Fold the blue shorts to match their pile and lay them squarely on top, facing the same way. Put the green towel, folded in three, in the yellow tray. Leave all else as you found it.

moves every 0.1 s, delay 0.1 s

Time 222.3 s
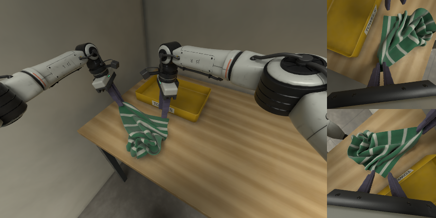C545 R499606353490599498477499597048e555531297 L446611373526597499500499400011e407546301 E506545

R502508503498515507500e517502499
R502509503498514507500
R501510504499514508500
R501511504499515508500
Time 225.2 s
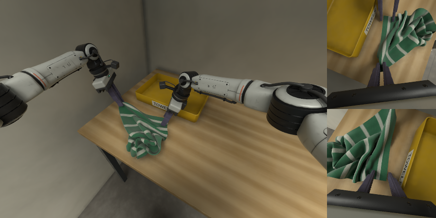C545 R501627358466594505526504597048e567544297 L446611373526597499500499400011e407546302 E506545

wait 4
R500501500
R499502500
hold
R499502500
R499502499500500500493
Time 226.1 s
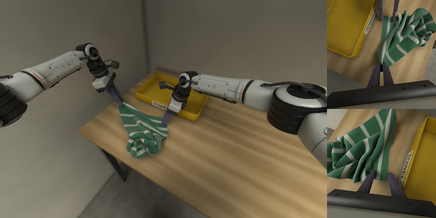C545 R501627358466594505526504597048e567544297 L446611373526597499500499400011e407546302 E506545

R499502498
R498503497499500501490
R498503496
R499503496499500500490
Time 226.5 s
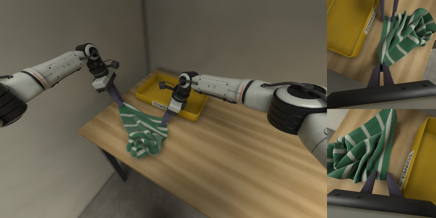C545 R500627357465594504526505596038e567544297 L446611373526597499500499400011e407546302 E506545

R499503495499500500490
R499503496499500500495
R499503495
R499503496499500500493
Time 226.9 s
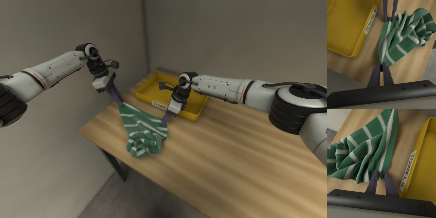C545 R500627356465594503526507596023e568544296 L446611373526597499500499400011e407546302 E506545

R499503495
R499504496499500500492
R499503495499500500492
R500504496
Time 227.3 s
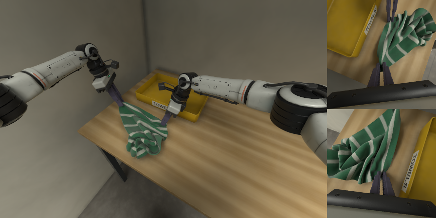C545 R499627354465594502526508596008e568544296 L446611373526597499500499400011e407546302 E506545

hold
hold
R500503498
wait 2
R501494498501500499500 L500498498500503499500
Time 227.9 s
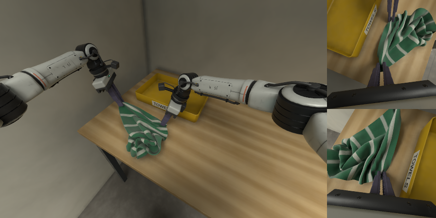C545 R499627353465593502526508596008e569543296 L446611373526597499500499400011e407546301 E506545

R501483498 L499495496500507498500
R501469498502500499500 L499490493500510497500
R503460497503501499500 L499487491499512496500
R504458497504501499500 L500484490499514495500
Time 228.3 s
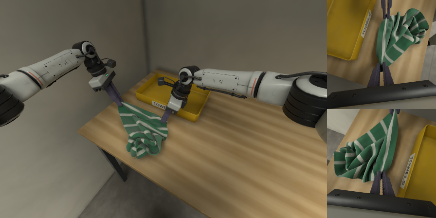C545 R500617352466594505527505596008e572538296 L446608370529596496488500401011e406546301 E506545

R505459496503500499500 L501481490500513496500
R505459494502499499500 L502478489500507498500
R506460492500498499500 L503476487
R508461491499498500500 L506471486499499499500
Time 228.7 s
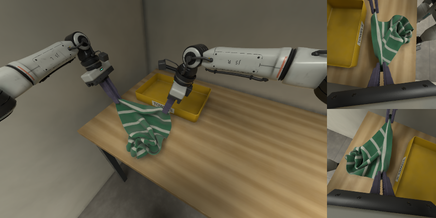C545 R502599350467594509527500596008e579526294 L446599366532594492474500403010e404543300 E506545

R509462490500497500500 L508466485499498499500
R512462489500497500500 L511462483499498500500
R513462488e513479490 L513460482500498500500
R514463487499498500500e513480489 L514459482500497500500
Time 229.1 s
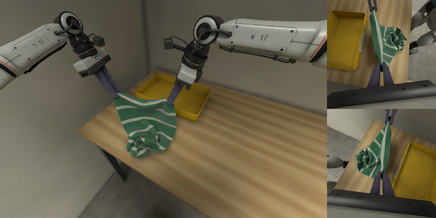C545 R506584346467594508523500597008e584518291 L450586360533594492476500403010e399539298 E506545

R515464486499497500500e514484489 L515458481499497500500
R516464486500497500500e515485488 L516458481499498500500
R517465486500497500500e513485488 L517459482499498499500
R516465487499497500500 L517461482499498499500
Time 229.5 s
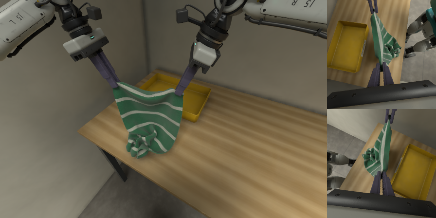C545 R513565339467594507519499598008e591510285 L457565351533594494481500402010e397532297 E506545

R516465487 L517463483500498500500e504480500
R517466487500498500500 L517465483e504474498
R518466486500498499500 L517466482499499500500e505477498
R519466486499498499500 L518466483499498500500e506476497
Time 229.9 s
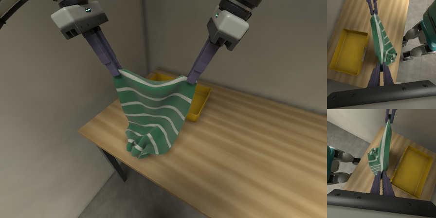C545 R521550333466594506516500599008e596504280 L464549343533594495484500401010e399522296 E506545

R519466487 L519466483e509476498
R520468486500498500500 L520467482500499500500e509474496
R521467485 L521467482500498499500e510473495
R521467484499498500500 L521468482e512476496
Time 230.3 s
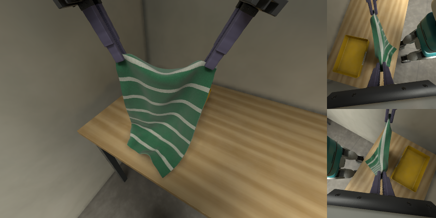C545 R528537328467594505514500599008e600499274 L472536336533594495486500401010e402511295 E506545

R522468485499498500500 L522468482500499500500
R523469485 L523469482500498500500e516476496
R523470485500499500500 L523470482e516474493
R518475487500498499500 L519475485500499499500e514480494
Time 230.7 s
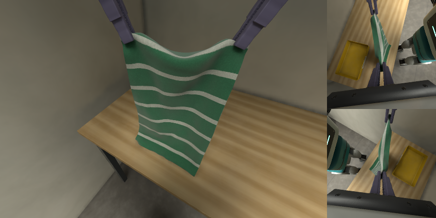C545 R540521320466594504512500599008e604495268 L483520327534594496489500401010e409501294 E506545

R513483491 L513483490
R506492496 L506492495
R502498499 L502498499
hold
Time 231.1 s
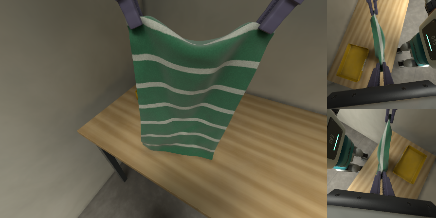C545 R544514317467594504510500599008e605493265 L488514323534594496489500401010e414494292 E506545

hold
hold
R500496500e501495500 L500495500e501495500
R500488500e501487499 L500487500e501486500
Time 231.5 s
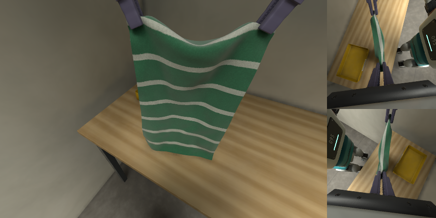C545 R544514317467594503510500599008e605493265 L488514323534594496489500401010e414494292 E506545

R500480500e500480500 L500480500e501480500
R500476500e499478500 L500477499e502478500
R500477500e499479500 L500478500e502478500
R500482500e501481500 L500482500e500481500
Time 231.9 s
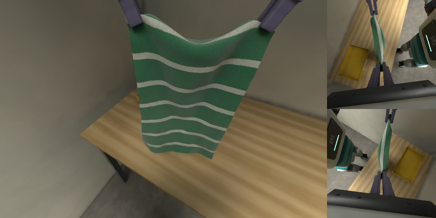C545 R544513317467594504510500599008e604493265 L488513323534594496489500401010e414495292 E506545

R500490500e503488500 L500490500e498487501
Re502496500
hold
hold
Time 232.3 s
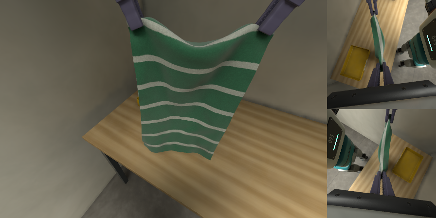C545 R544515317467594503510500599008e605493265 L488514323534594497489500401010e414494292 E506545

hold
hold
hold
hold
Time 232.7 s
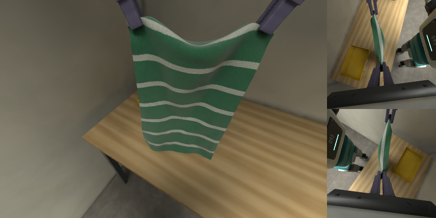C545 R544514317467594503510500599008e605493265 L488514323534594496489500401010e414494292 E506545

hold
R500500500
hold
hold
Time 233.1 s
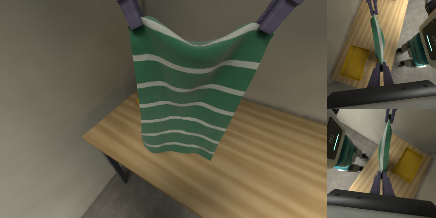C545 R544514317467594503510500599008e605492265 L488514323534594496489500401010e414494292 E506545

hold
hold
hold
hold
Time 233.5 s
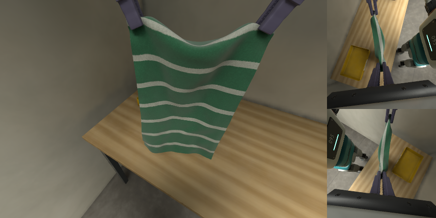C545 R544514317467594503510500599008e605493265 L488514323534594496489500401010e414494292 E506545

hold
hold
hold
hold
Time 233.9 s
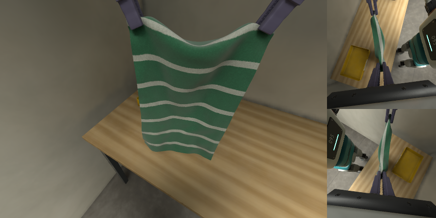C545 R544514317467594503510500599008e605493265 L488514323534594496489500401010e414494292 E506545

hold
hold
hold
hold
hold
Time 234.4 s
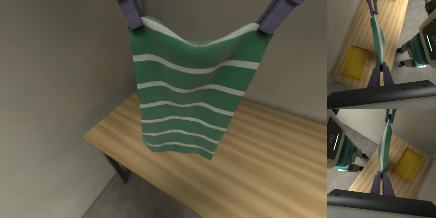C545 R544514317467594503510500599008e605493265 L488514323534594496489500401010e414494292 E506545

hold
hold
hold
B501500498
B504500489
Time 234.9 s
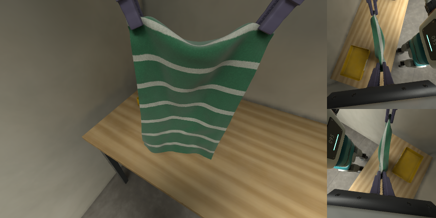C545 R544514317467594503510500599008e605493265 L488514323534594496489500401010e414494292 E506545

B510500474
B516499458
R502501501 B520499445
L502500501 B523499437
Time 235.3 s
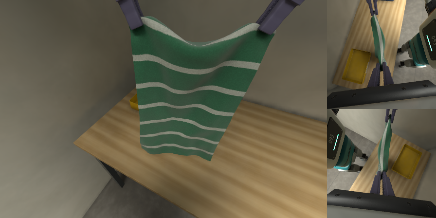C545 R544514317467594504510500599008e606493264 L488514323535594497489500401010e416494295 E506545

L502500499500500501500 B525499433
B525498434
R501500500 B523498439
L500499500 B520499448
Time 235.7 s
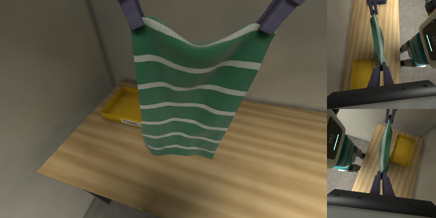C545 R544514317467594503510500599008e605493265 L488514323534594496489500401010e414494292 E506545

B515500460
L498499499 B509500475
R498499499 B503500490
R498499500 L498499499
